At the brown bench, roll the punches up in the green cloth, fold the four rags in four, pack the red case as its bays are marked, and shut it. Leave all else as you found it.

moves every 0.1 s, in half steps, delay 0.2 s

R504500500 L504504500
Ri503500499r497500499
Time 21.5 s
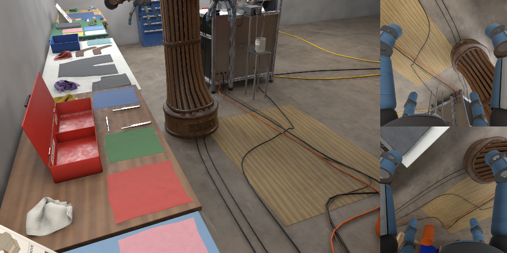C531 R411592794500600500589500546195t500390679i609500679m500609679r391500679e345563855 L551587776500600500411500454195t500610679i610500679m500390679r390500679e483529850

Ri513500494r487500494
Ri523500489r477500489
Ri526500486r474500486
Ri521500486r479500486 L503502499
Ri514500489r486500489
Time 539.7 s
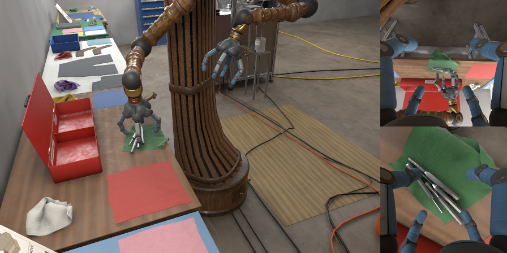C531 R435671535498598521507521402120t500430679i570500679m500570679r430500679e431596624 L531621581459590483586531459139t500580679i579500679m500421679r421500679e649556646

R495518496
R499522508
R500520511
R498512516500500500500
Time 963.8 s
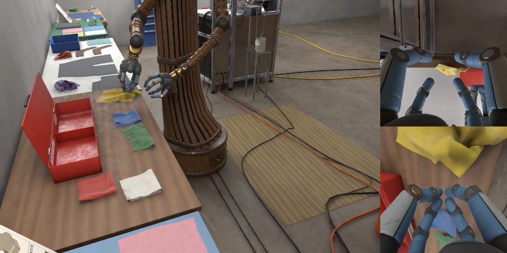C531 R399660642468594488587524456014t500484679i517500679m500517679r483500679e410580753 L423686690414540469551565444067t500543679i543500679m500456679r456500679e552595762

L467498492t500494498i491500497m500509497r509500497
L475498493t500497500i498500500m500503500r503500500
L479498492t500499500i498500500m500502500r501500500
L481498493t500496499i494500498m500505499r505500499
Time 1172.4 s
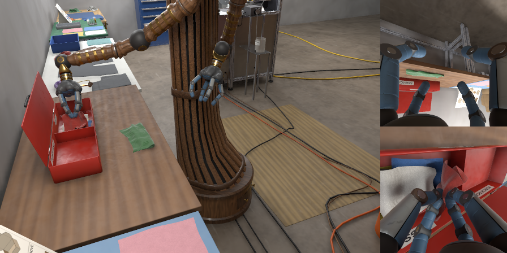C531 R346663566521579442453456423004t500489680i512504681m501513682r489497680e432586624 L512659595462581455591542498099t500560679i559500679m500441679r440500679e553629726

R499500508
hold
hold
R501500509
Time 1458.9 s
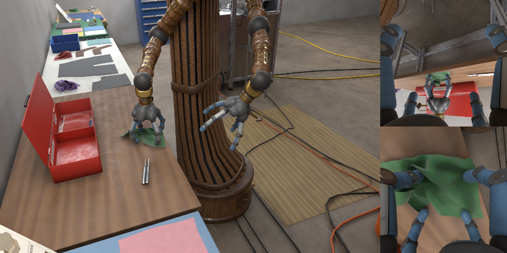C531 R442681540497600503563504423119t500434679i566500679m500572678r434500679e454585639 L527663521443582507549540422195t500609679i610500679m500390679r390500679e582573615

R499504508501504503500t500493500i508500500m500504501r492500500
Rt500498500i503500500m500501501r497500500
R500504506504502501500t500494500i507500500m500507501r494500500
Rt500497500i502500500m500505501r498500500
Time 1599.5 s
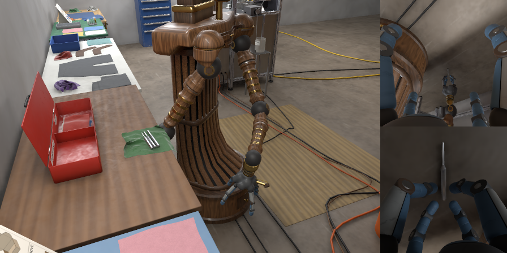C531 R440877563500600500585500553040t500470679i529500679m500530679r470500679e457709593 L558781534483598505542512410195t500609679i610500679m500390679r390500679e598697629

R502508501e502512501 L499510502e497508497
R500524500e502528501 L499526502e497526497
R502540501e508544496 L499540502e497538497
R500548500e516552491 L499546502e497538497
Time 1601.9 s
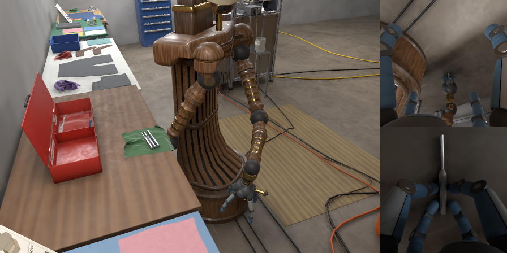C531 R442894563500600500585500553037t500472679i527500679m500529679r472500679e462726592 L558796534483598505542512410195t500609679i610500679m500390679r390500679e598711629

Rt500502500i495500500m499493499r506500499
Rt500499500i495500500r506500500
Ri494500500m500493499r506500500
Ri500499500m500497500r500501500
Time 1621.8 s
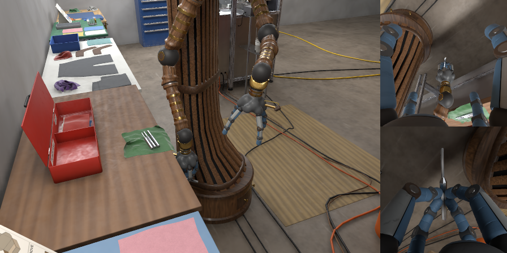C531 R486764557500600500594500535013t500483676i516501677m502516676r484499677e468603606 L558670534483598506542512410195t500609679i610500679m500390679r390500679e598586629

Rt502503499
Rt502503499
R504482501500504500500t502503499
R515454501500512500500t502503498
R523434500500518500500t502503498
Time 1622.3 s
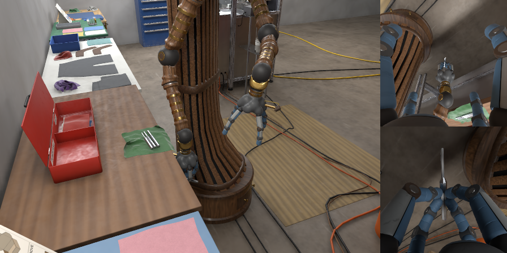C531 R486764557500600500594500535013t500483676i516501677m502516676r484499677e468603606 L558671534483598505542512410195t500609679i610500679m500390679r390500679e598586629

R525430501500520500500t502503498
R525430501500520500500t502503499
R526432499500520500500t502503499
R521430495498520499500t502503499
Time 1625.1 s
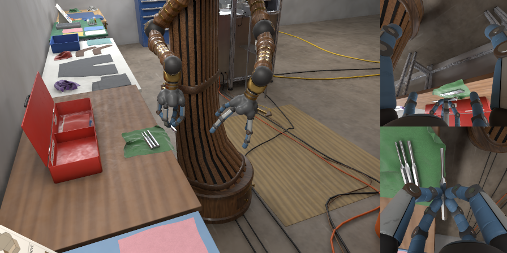C531 R468665541489599495593508465013t500484676i516501677m502516676r484499677e449577644 L540666526459591509547529417195t500609679i610500679m500390679r390500679e589578620

R413512476497502501500t502503499 L453486482504490518500
R434508482t502503499 L464488487501492513500
R470502493t502503499 L484496498500496506500
Rt502503498
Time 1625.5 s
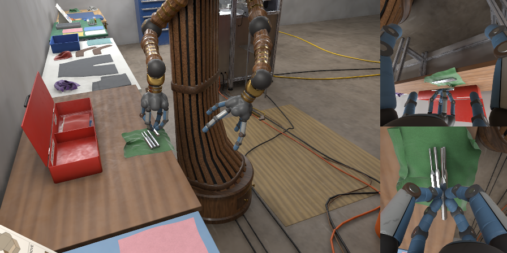C531 R449667535487599495593510464013t500483676i516501677m502516676r484499677e445576640 L529663522446584508548538421195t500609679i610500679m500390679r390500679e583573615

Rt502503498
R501498503t502503498
Rt502503499
R500500500t502503499
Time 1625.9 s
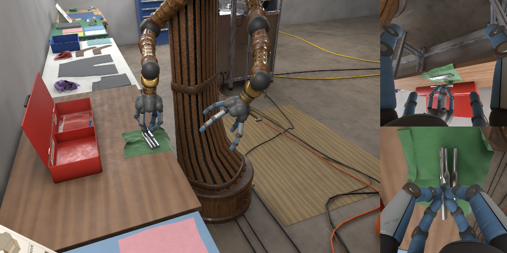C531 R445667534487599494593510463013t500483676i516501677m502516676r484499677e444575640 L527663521444582507548540422195t500609679i610500679m500390679r390500679e582573615

R503506503501498496500t502503499
R507514505502498494500t502503499
R507518505503498493500t502503498
R509518505503496493500t502503498
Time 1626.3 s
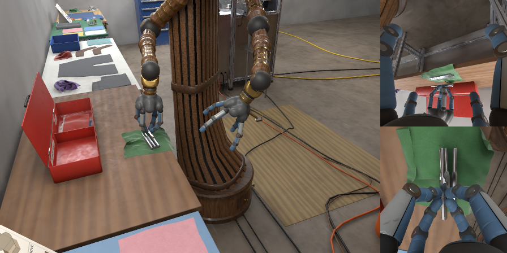C531 R445668534488599494593509464013t500483676i516501677m502516676r484499677e444575639 L527663521444582507548540422195t500609679i610500679m500390679r390500679e582573614

R507518505503496493500t502503498
R507518505503496493500t502503499
R505516504t502503499
R501514503t502503499
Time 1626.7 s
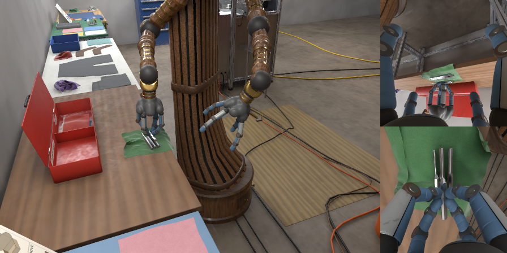C531 R447673535493600497594505466013t500483676i516501677m502516676r484499677e444576638 L527663521444582507549540422195t500609679i610500679m500390679r390500679e582573614

R501512503t502503499
R501510503t502503498
R499506502t502503498
Rt502503498
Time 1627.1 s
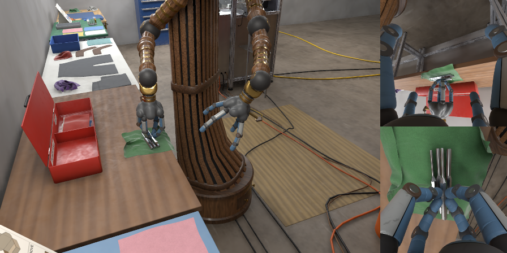C531 R448677535495600497594503467013t500483676i516501677m502516676r484499677e444577637 L527663521444582507548540422195t500609679i610500679m500390679r390500679e582573614

Rt502503499
Rt502503499
Rt502503499
Rt502503499
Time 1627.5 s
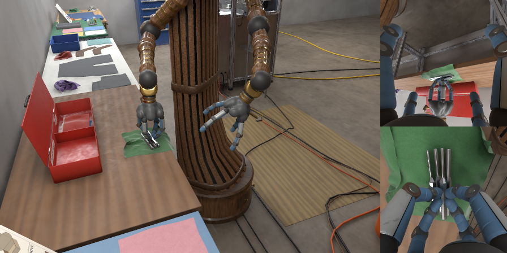C531 R448678535495600497594504467013t500483676i516501677m502516676r484499677e444577636 L527663521444582507548540422195t500609679i610500679m500390679r390500679e582573614

Rt502503499
R500498504t502503499
Rt502503498
Rt502503498
Rt502503498
Rt502503499
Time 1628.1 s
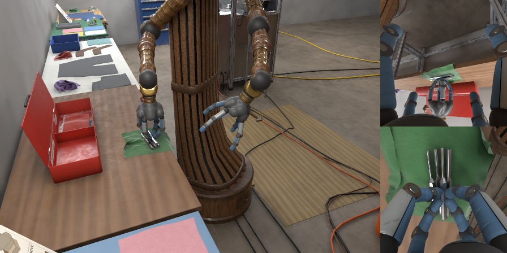C531 R447678535495600497594504467013t500484676i516501677m502516676r484499677e444577637 L527663521444582507548540422195t500609679i610500679m500390679r390500679e582573614

Rt501502500i494496497m496495497r506504497
R499494502t500501500i500501500m500500501r501500500
Rt500499500i501500500m500501500r499500500
Rt500498500i502499500m500502500r498500500
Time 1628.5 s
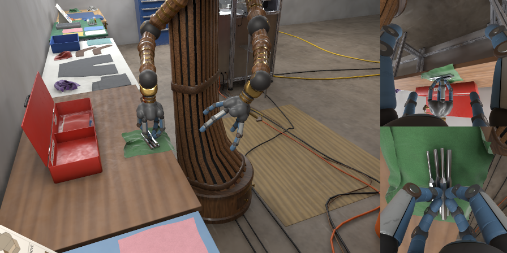C531 R447678535495600497594504467013t500483677i516502677m502516677r484499677e444577637 L527663521444582507548540422195t500609679i610500679m500390679r390500679e582573614

Rt500496500i503499500m500503499r497500500
Rt500494500i507500500m499506500r493500500
Rt500494501i507499501m498507501r493501501
Rt500495502i506499502m498506502r493501502
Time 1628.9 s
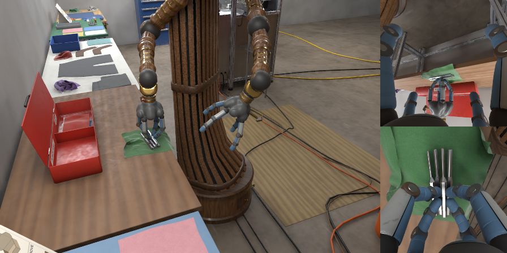C531 R447677535495600497594504467018t500481677i519501677m502519676r482499677e444577637 L527663521444582507548540422195t500609679i610500679m500390679r390500679e582573614

R501496503r496501502
R501490503t500498501
R499484502m500501501
R499484502
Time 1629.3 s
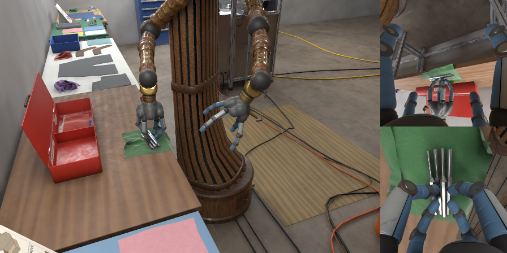C531 R448677535495600497594504467031t500475678i525500678m500525678r475500678e444577637 L527663521444582507548540422195t500609679i610500679m500390679r390500679e582573614

R507474505498500506500t500494500i506500500m500506500r494500500
R518458509494502517500m500506500
R526446512489504524500i506500500e519502530
R529444513488506526500t500493500i508500500m500508500r492500500
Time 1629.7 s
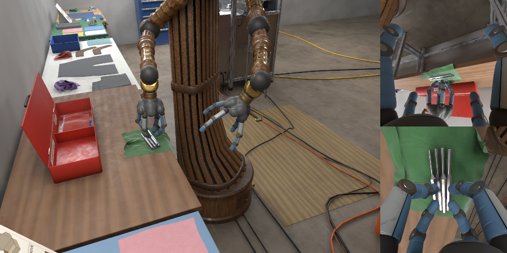C531 R448672535492600496594506467037t500471678i528500679m500528678r472500679e444576638 L527663521444582507548540422195t500609679i610500679m500390679r390500679e582573614

R524456511490504520500
R511480506m500505500
hold
hold
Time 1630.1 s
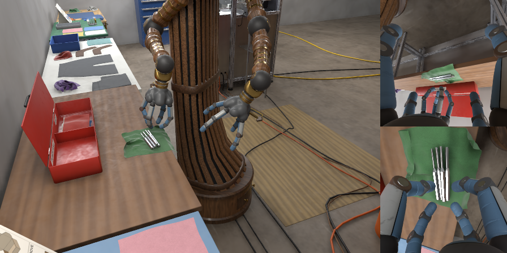C531 R453662537476596489591518463053t500463678i536500678m500536678r464500678e447575645 L527663521444582507548540422195t500609679i610500679m500390679r390500679e582573615

hold
hold
hold
R502498505
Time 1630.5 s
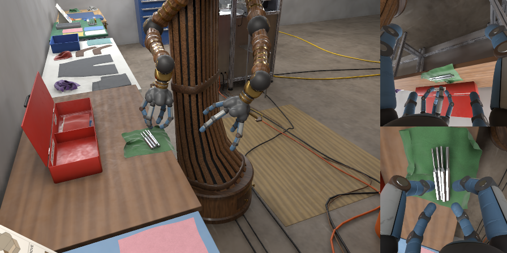C531 R453662537476597489591518464055t500463678i537500679m500537679r463500679e447575645 L527663521444582507548540422195t500609679i610500679m500390679r390500679e582573614

hold
hold
hold
R510506508497502507500t500497500i503500500m500503500r497500500 L504494501t500498501i498500501m500503501r502500501
R521510512494504515500i504500500m500504500 L507490498501502498500t500493502i490500503m500510503r510500503
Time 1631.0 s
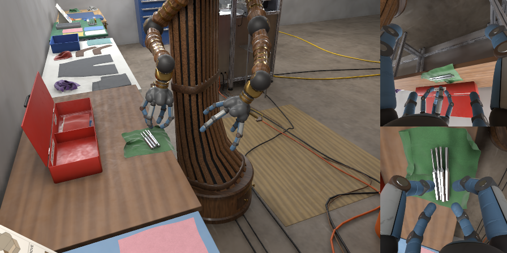C531 R453662537476597489591518464055t500463678i537500679m500537679r463500679e447575645 L527663521444582507548540422195t500609679i610500679m500390679r390500679e582573614

R529510515493504519500t500495500i506500500m500505500r495500500 L509486499t500496500i495500500m500505500r505500500
R529512515493502519500t500497500i504500500r497500500 L507486498499502497500t500498499i498500499
R527512512491502518500t500495500i506500500m500505500r494500500e506506496 L509490499499502497500t500499499i500500498m500500498r499500498
R525512514491502518500t500497500i503500500m500503500r497500500e503506493 L507488498499502497500t500498499i498500499m500502499r502500499
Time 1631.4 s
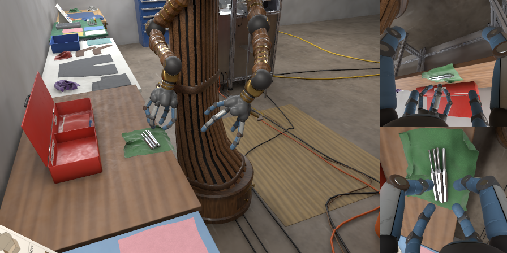C531 R456664539467594487588525461062t500459678i540500678m500541679r460500679e451577647 L528661520445583508548540422187t500604680i603500681m500397681r397500681e582571613

R525514514494502517500t500494500i506500500m500506500r494500500e509514493 L504488500499502497500t500497499i497500499m500503499r503500499
R525514514494504517500t500497500i503500500m500503500r497500500e504514484 L504488500499502497500t500496500i496500500m500504500r504500500
R525512514494504517500t500494500i506500500m500506500r494500500e504514482 L507488498499502497500t500496500i496500500m500504500r504500500
R525512514493504519500t500497500i503500500m500503500r497500500 L507488498499502497500t500497500i495500500m500505500r504500500
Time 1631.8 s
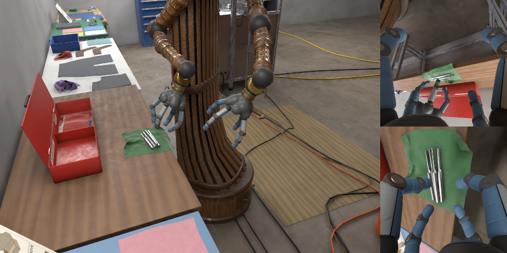C531 R462666541455587482584535458072t500454679i546500679m500545679r455500679e453579646 L530659519446584508548538421183t500602679i601500679m500399679r399500679e583571613

R527512514493502519500t500494500i506500500m500507500r493500500 L506488500501502498500t500497500i495500500r504500500
R525512514494502517500t500497500i503500500m500503500r497500500 L506488500501502496500t500495500i495500500m500504500r504500500
R519514511494502517500t500494500i507500500m500507500r493500500 L507488498500502496500t500497500i495500500m500504500r504500500
R514516509494502517500t500497500i503500500m500503500r497500500 L506490500499502497500t500498500i496500500m500505500r504500500
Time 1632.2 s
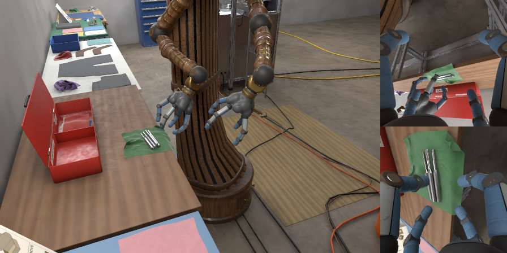C531 R467669544443579479577543454083t500448679i551500679m500551679r449500679e455583644 L531657519448585509547537420173t500597679i595500679m500404679r404500679e583569612

R512516507494500517500t500494500i507500500m500507500r493500500 L504492501t500498500i497500500r504500500
R512516507494500517500t500497500i503500500m500503500r497500500 Lt500497500r503500500
R512516507494500517500t500494500i507500500m500507500r493500500 Lt500496500
R512516509494500517500t500497500i503500500m500503500r497500500 Lt500497501i492500501m500508501r507500501
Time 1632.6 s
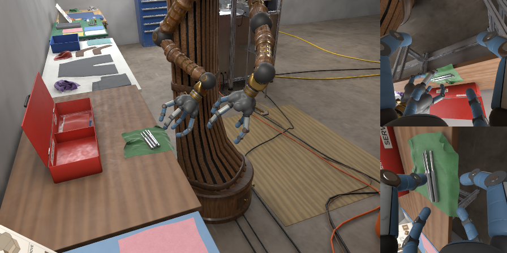C531 R470672545433570476571551451095t500443679i557500679m500557679r443500679e459587641 L533656518450586509547536419164t500593679i591500679m500409679r408500679e584568611

R512516507494500517500t500493500i507500500m500507500r493500500 Lt500499500i499500500m500501500r501500500
R512516507494500517500t500497500i503500500m500503500r497500500 Lt500498500i496500500m500504500r504500500
R512516507494500517500t500493500i507500500m500507500r493500500 Lt500500499i504500499m500497499r497500499
R510516508494500517500t500498500i503500500m500503500r497500500
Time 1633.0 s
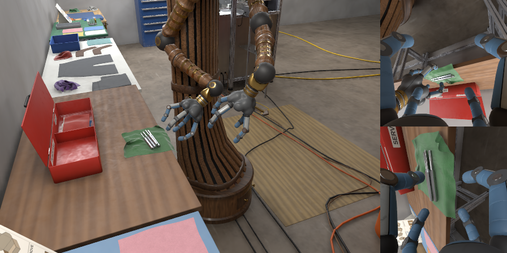C531 R473676546425560472564557448106t500437679i563500679m500563679r437500679e463592637 L533656518450586509547536419156t500590680i586500679m500414679r413500679e584568611

R505516504494500517500t500494500i507500500m500507500r493500500 Li503500500r497500500
R499514502494500517500t500498500i503500500m500503500r497500500 Lm500498500
R496512500494500517500t500494500i506500500m500506500r494500500
R494512500494500517500t500498500i502500500m500502500r498500500
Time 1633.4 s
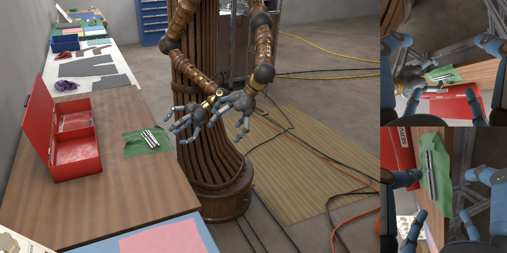C531 R474679547418548470556562445117t500431679i568500679m500568679r432500679e468597633 L533656518450586509547536419158t500589679i589500679m500411679r410500679e584568611

R494514500494500517500t500494500i506500500m500506500r494500500
R495514502494500517500t500498500i503500500m500503500r497500500
R495514502494500517500t500494500i507500500m500507500r493500500e530518488
R494512500494500515500t500498500i502500500m500502500r498500500e533518493
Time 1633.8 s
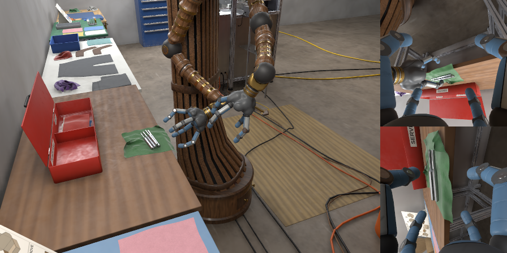C531 R473682546412535468548566442127t500426679i573500679m500573679r427500679e472600629 L533656518450586509547536419159t500589679i590500679m500410679r410500679e584568611

R486504497496502509500t500495500i505500500m500505500r495500500e518510496
R479496494498500506500t500498500i502500500m500502500r498500500
R472492494t500495500i505500500m500505500r495500500
R472492494499500502500t500498500i502500500m500502500r498500500
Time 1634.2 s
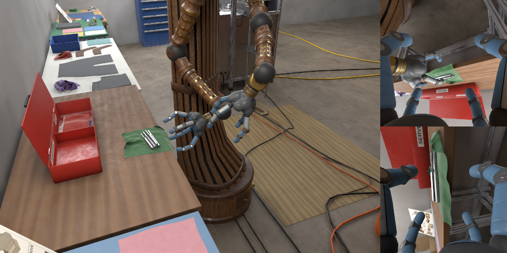C531 R471684545409524467540569439137t500422679i578500679m500578679r422500679e477604627 L533656518450586509547536419159t500589679i590500679m500410679r410500679e584568611

R475492493497500501500t500496500i505500500m500505500r495500500
R475490493497500503500i503500500
R484484498499500502500
R495478502r499500500
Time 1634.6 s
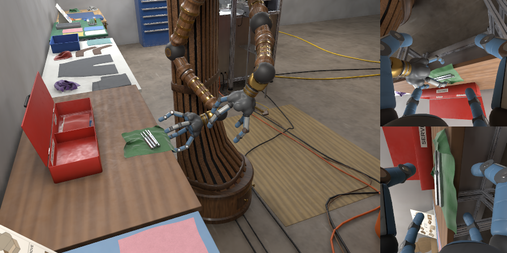C531 R466682543408521466539569439145t500418679i582500679m500582679r418500679e475603628 L533656518450586509547536419159t500589679i590500679m500410679r410500679e584568611

R499474504
R499476502
R499484502
hold
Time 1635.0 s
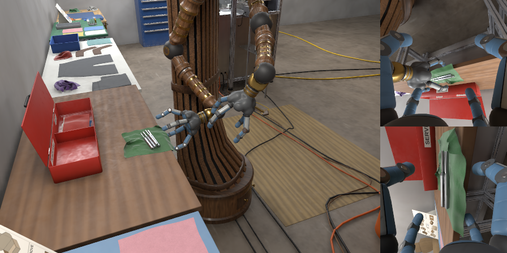C531 R464678543408521466538569439149t500416679i584500679m500585679r415500679e473601629 L533656518449586509547536419159t500589679i590500679m500410679r410500679e584568611

hold
hold
hold
hold
R499498502
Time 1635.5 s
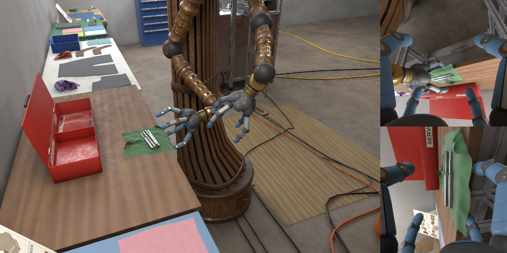C531 R464676543408521466538569439150t500416679i584500679m500585679r415500679e472601629 L533656518450586509547536419159t500589679i590500679m500410679r410500679e584568611

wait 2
R497492501
R497486501
R497484501
R499484502
R499484502
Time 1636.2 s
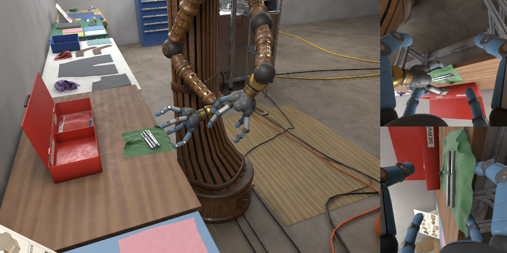C531 R464674542408521466538569439150t500416679i584500679m500585679r415500679e472600630 L533656518450586509547536419159t500589679i590500679m500410679r410500679e584568611

R499484502m499499500
R497482503
R497482503
R493484502
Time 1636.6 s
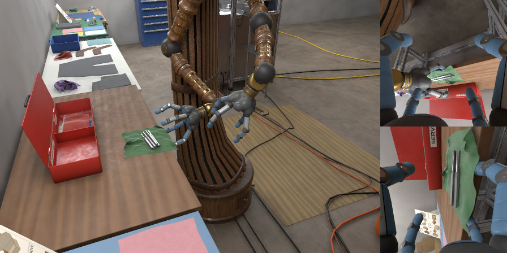C531 R464671542408521466538569439150t500416679i584500679m500585679r415500679e470599631 L533656518450586509547536419159t500589679i590500679m500410679r410500679e584568611

R492486499
R490486498m500499500
R492486499
hold
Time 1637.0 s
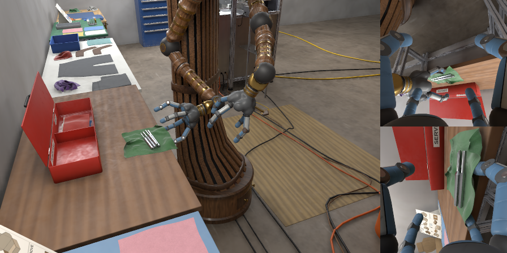C531 R462668542408521466538569439150t500416679i584500679m500585679r415500679e469598632 L533656518450586509547536419159t500589679i590500679m500410679r410500679e584568611

hold
R499498502
hold
hold
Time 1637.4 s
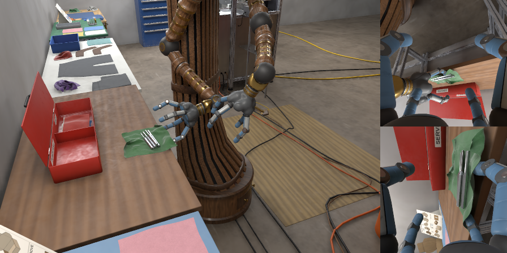C531 R462667542408521466538569439150t500416679i584500679m500585679r415500679e468597632 L533656518450586509547536419159t500589679i590500679m500410679r410500679e584568611

hold
hold
hold
R493496502t500497500i503500500m500502500r497500500
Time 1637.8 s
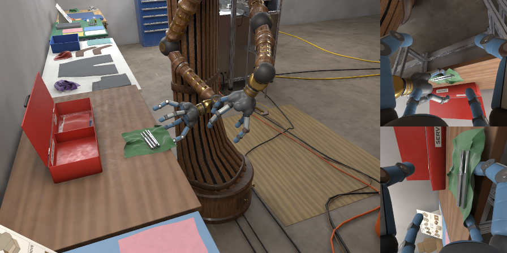C531 R461666541408521466538569439150t500416679i584500679m500585679r415500679e468597632 L533656518450586509547536419159t500589679i590500679m500410679r410500679e584568611

R489492500500498500500
R487488500t500495500i505500500m500505500r495500500
R486488497t500498500i502500500m500502500r498500500
R486488497500498500500t500495500i505500500m500505500r495500500
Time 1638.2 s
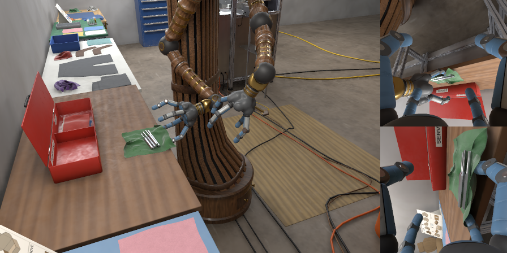C531 R460665541408521466538569439154t500413679i586500679m500586679r413500679e467597632 L533656518450586509547536419159t500589679i590500679m500410679r410500679e584568611

R486488497t500499500i502500500m500502500r499500500
R485488499498498499500t500495500i506500500m500506500r495500500
R485486499499498497500t500499500i502500500m500502500r499500500
R485484499501496498500t500494500i506500500m500506500r494500500
